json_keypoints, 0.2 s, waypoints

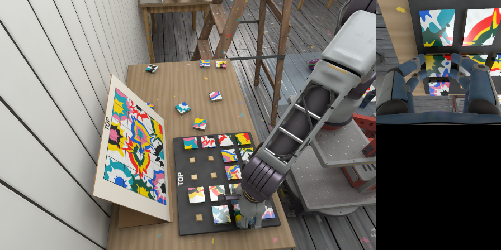R 712 345 34, 1 1 -100, 0 -100 -1, 45, tips 18 -31 146, 18 30 146, -18 30 146, -18 -31 146. Camera 896 555 746, -5 -62 -78, -100 9 -1
{"arm": {"points": [711.7, 344.3, 153.9, 712.4, 377.7, 34.2, 712.5, 312.7, 33.7], "thumb": [18.4, -30.9, 146.2], "index": [18.4, 30.1, 146.0], "middle": [-18.4, 29.9, 146.0], "ring": [-18.4, -31.0, 146.4]}}

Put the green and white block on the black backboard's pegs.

{"arm": {"points": [712.1, 344.1, 151.5, 712.2, 370.2, 31.7, 712.8, 320.1, 31.3], "thumb": [18.4, -30.4, 146.2], "index": [18.4, 29.1, 146.1], "middle": [-18.4, 28.9, 146.0], "ring": [-18.4, -29.5, 146.4]}}
